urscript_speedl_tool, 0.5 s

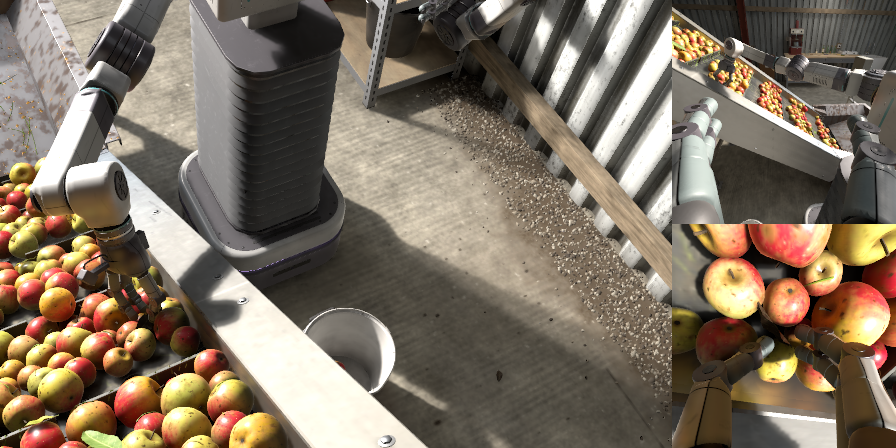R -195 1193 622, 26 87 -42, -76 45 47, 20, tips 0 -19 145, 12 18 147, -12 18 146. L 244 991 1242, -91 13 -40, -40 4 92, 126, tips 0 75 145, 12 -74 147, -12 -74 147. Camera 2358, 8 82 56, 99 -10 0

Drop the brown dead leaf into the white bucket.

speedl(in_tool([-0.001, -0.002, 0.001, 0.00, 0.00, 0.00]), a=5) # right
rq_move(228) # right
set_thumb([0.000, 0.010, 0.000]) # right
set_index([0.000, -0.010, -0.001]) # right
set_middle([0.000, -0.007, 0.001]) # right
speedl(in_tool([0.000, -0.001, -0.001, 0.00, 0.00, 0.00]), a=5) # left
rq_move(0) # left
set_thumb([0.000, 0.000, 0.000]) # left
set_index([0.000, 0.000, 0.000]) # left
set_middle([0.000, 0.000, 0.000]) # left
